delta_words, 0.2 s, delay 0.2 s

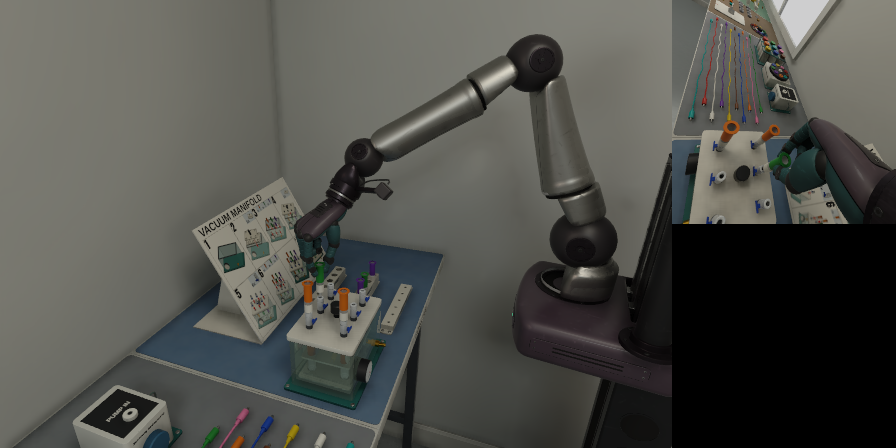R -39 418 762, -2 100 -3, -84 -3 -54, 2, tips 15 34 124, 16 57 125, 7 45 63, -11 42 56, -22 42 51. Base. Camera 643, 0 39 92, 100 1 0

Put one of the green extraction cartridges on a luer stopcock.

R left 1 down 7 near 1 tipaway 0 close 2t504528488i505472485m500500500r500500500l500500500 B500500500
